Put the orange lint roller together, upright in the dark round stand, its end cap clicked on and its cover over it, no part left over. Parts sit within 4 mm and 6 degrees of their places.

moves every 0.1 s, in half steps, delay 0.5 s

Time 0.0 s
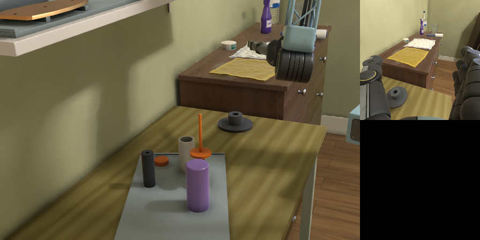C523 R577587585511507599599506489152t500408676i530590678m500590678r470590678e598473544

hold
R499504496500504506500t500503500i500497500m500497500r500497500
R499510490501512513500t500507500i500493500m500493500r500493500
R498514486499520520500t500510500i500490500m500490500r500490500
R496516481499524525500t500510499i500490499m500490499r500490499
R498518480500526527500t500509499i500490499m500490499r500490499
R497520479500526527500t500507500i500490500m500490500r500490500
R495520480500526527500t500506500i500490500m500490500r500490500
R497520479500526527500t500507500i500490500m500490500r500490500
R497520479500526527500t500507500i500489500m500489500r500489500
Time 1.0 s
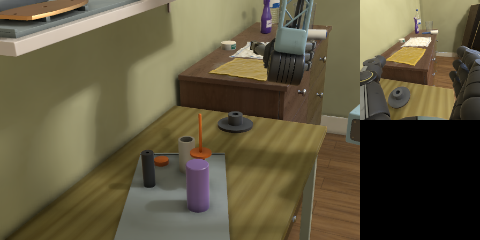C523 R577590582522510597595520476137t500418676i530579678m500579678r470579678e594476545

R497520479500526527500t500508499i500489500m500489500r500489500
R498520480502526526500t500508499i500495500m500495500r500495500
R495520480502526526500t500509499i500496500m500496500r500496500
R495520480500526527500t500509500
R497518479500526527500t500501501i500496500m500496500r500496500
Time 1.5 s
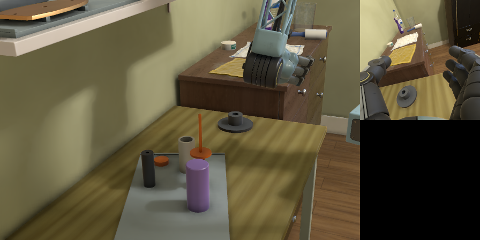C523 R576595577540517590581540457114t500427676i530565678m500565678r470565678e589479545

R497518479500526527500t500510501i500492500m500492500r500492500
R494520479500526527500t500501500i500499500m500499500r500499500
R494520479502528526500t500501499
R495520480502528526500t500500499i500504500m500504500r500504500
R492520480502528526500t500501500i500502500m500502500r500502500
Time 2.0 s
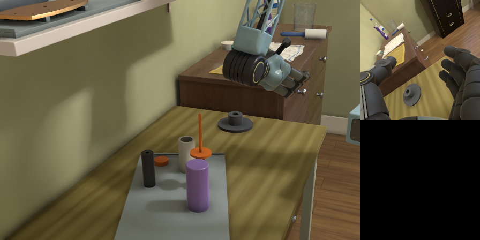C523 R575601570556529577552560439093t500439676i530556678m500556678r470556678e586481545

R494518479502528526500
R494518479502526526500
R492518480502526526500
R492520480502528526500
R491520478502528526500
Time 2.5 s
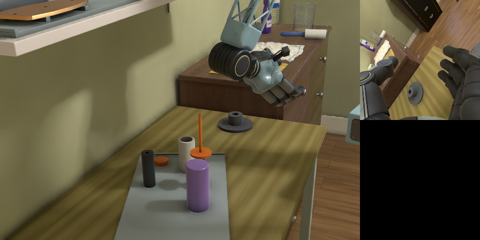C523 R574607564565542564523569432089t500442676i530555678m500555678r470555678e587481546

R491518478502528526500
R491518478502530526500
R489518480502530526500
R489518480501528524500
R488516478501528524500
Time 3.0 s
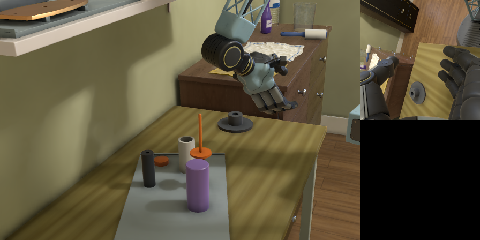C523 R572612558568556547488572432089t500442676i530555678m500555678r470555678e589479547

R487516480502530526500
R487516480502530523500
R487516480502530523500
R484514480502530523500
R482512481502530523500
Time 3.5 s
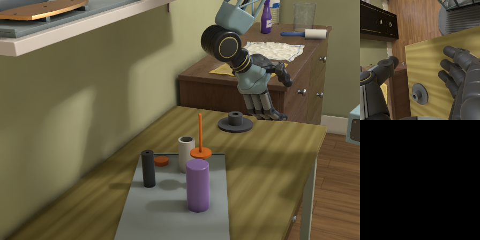C523 R569618551563572529451566443089t500442676i530555678m500555678r470555678e594476547

R479512481502530523500
R479514481501530521500
R479512481499532523500
R478510482499532523500
R475506482501532521500
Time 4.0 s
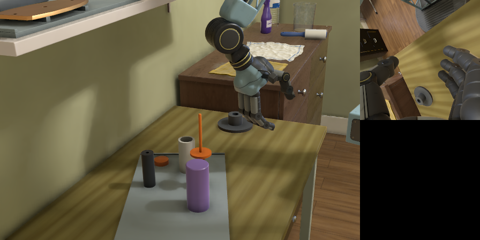C523 R564622545552584515424554463089t500442676i530555678m500555678r470555678e598473546

R471506483502532520500
R469506485499532520500
R471504486499532520500
R469504485499532520500
R468502483499532520500
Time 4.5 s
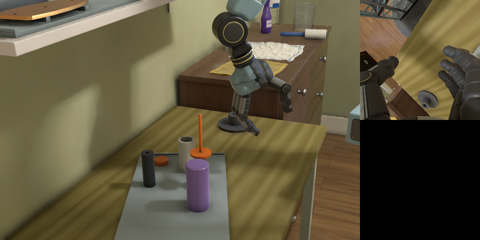C523 R559626540539592503409539485089t500442676i530555678m500555678r470555678e602471546

R467502485498532518500
R465500486498532518500
R465500486498534518500
R465500486498534518500
R465500486498534518500
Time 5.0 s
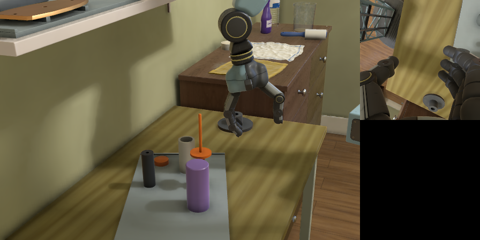C523 R549627535519598494404520518089t500442676i530555678m500555678r470555678e607469544

R464498485497534517500
R462498483497532517500
R462498486497532517500
R462496486495534518500
R464496485495534518500
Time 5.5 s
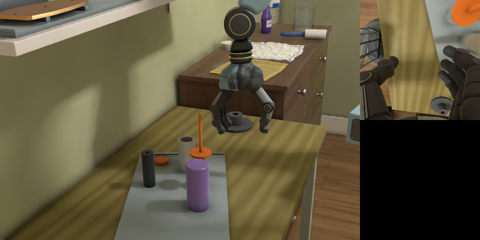C523 R539627531500599489412506547089t500442676i530555678m500555678r470555678e609467542

R467496485495532518500
R465496483494532517500
R465496483494534517500
R464496482494534517500
R467496479494532517500
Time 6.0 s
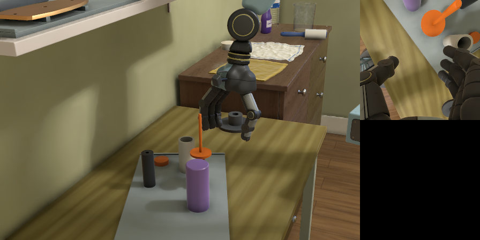C523 R528627526481597488431496573089t500442676i530555678m500555678r470555678e610467539

R468496480494532517500
R471496481492532518500
R471496481492532518500
R475498485494530517500
R479500486494526514500
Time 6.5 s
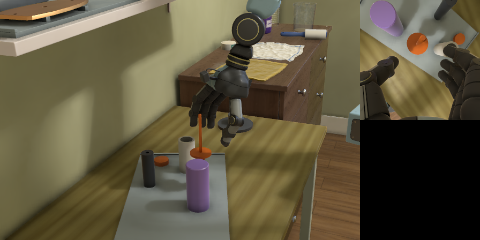C523 R519626522465593490455493589089t500442676i530555678m500555678r470555678e610467535

R489500491495516510500
R496498498498506504500
hold
hold
R500502500i500499500m500499500r500499500
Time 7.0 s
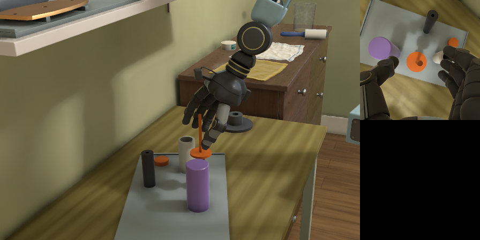C523 R511625517450586497484495599089t500442676i530555678m500555678r470555678e607467527

R503514497t500504500i500496500m500496500r500496500
R507528496t500507500i500493500m500493500r500493500
R507540496t500510500i500490500m500490500r500490500
R506544497t500511500i500489500m500489500r500489500
R504542499t500512500i500488500m500488500r500488500
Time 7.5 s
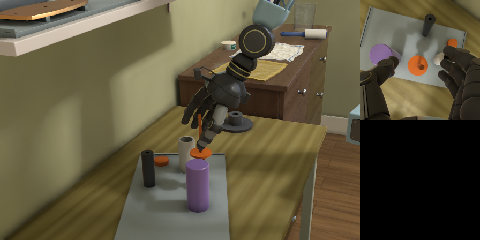C523 R510625516447585498489496599089t500442676i530555678m500555678r470555678e607468526

R503538500t500512500i500490500m500490500r500490500e463520501
R501530499t500503500i500499500m500499500r500499500e472516499
R501520499t500505499i500498500m500497500r500498500e480512502
R501510501t500504499i500498500r500498500e490506504
Rt500506498i500496499m500495499r500496499e497502503
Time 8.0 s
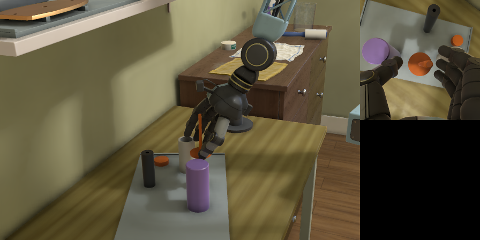C523 R511635516447585498489495599063t500455676i530541678m500541678r470541678e597472529

Rt500507499i500496499m500494499r500496499
R500500500t500507499i500496499m500493499r500496499
R500498500t500507499i500497500m500492499r500497500
R500488500t500508499i500497500m500491499r500497500
R500476500t500509498i500497500m500489498r500497500
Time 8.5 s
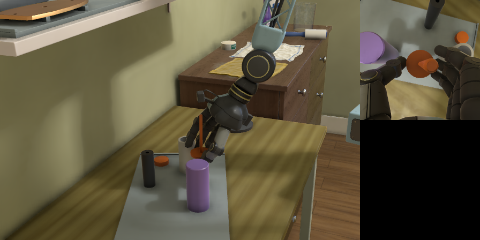C523 R511639516447585498489496599054t500461676i530536678m500538678r470536678e593475529

R501454501i500497500m500488498r500497500
R501438501t500507499m500490498
R503436506500502500500t500505499i500500501r500500501
R505448514500504500500t500503500i500502501m500491499r500502501
R513462537500506500500t500502500m500492499
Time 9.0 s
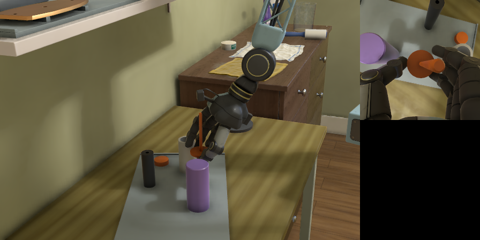C523 R511638515447585498489496599053t500463675i530531677m500539679r470531677e594474529

R523474563500510500500t500501500i500502500m500493499r500502500
R529486585500514500500i500502500r500502500
R532496596500516500500i500502500m500494499r500502500
R534504602501518499500t500502500
R536506603500520500500t500503500m500493499
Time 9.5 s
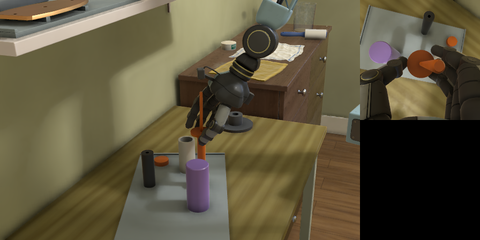C523 R512623519447585499492496600053t500462676i530531678m500539679r470530678e610466526

R536508600500522500500t500505500i500499500r500499500
R537510605500524500500t500506499m500493499
R537510602501522499500
R536510600501522499500t500504499
R535508599500524500500t500503499i500501500m500494499r500501500
